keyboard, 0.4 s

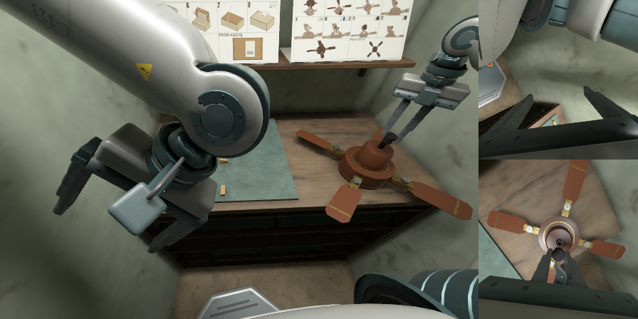R 479 345 430, 1 100 0, 80 0 -60, 30. L -190 264 109, -70 70 -12, -71 -68 16, 128. Base. Camera 554, 0 73 68, 100 0 0

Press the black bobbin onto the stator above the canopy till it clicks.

R> d10 f7 w12 x29
